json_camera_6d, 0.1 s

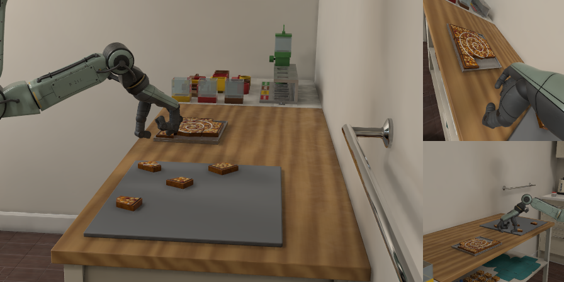R -145 -9 1811, -2 96 27, 86 -13 50, 27, tips 22 24 129, 22 89 131, 8 52 90, -13 49 80. Base. Camera 513, 1 -96 -26
{"arm": {"position": [-0.145, -0.009, 1.811], "rotation": [-0.513, -0.239, 0.824, 0.858, -0.126, 0.498], "gripper": 0.027, "thumb": [0.022, 0.024, 0.129], "index": [0.022, 0.089, 0.131], "middle": [0.008, 0.052, 0.090], "ring": [-0.013, 0.049, 0.080]}, "base": [0.000, 0.000, 0.000]}

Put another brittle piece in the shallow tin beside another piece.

{"arm": {"position": [-0.148, 0.002, 1.775], "rotation": [-0.604, -0.221, 0.766, 0.797, -0.148, 0.586], "gripper": 0.027, "thumb": [0.022, 0.025, 0.129], "index": [0.022, 0.089, 0.131], "middle": [0.008, 0.052, 0.089], "ring": [-0.013, 0.049, 0.080]}, "base": [0.000, 0.000, 0.000]}
